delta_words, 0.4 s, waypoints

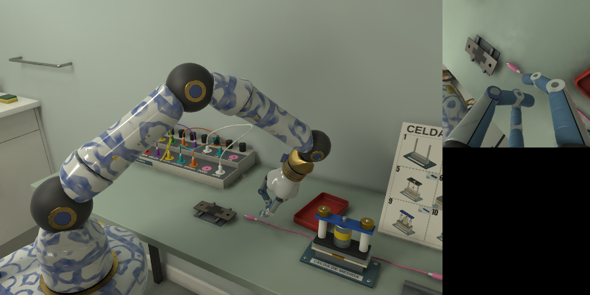R 92 566 840, -43 85 30, 69 53 -49, 24, tips 0 22 119, 17 9 146, -17 9 147. Base. Camera 626, -2 41 91, 100 5 0

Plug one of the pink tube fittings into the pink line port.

R left 21 down 46 away 15 ccw 3 open 1t500500500i501500500m500500500 B500500500
